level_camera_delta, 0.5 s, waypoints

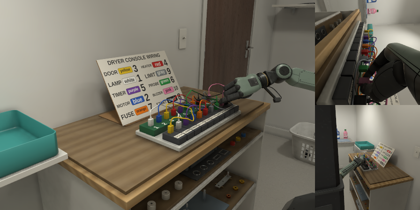R 282 336 1051, -72 58 37, -60 -27 -75, 2, tips 18 42 148, 21 72 150, 9 54 75, -14 52 67. Base. Camera 1267, 0 32 95, 100 0 0

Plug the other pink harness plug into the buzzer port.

R500510501497502502498t507531487i506469486m500500500r500500500 B500500500
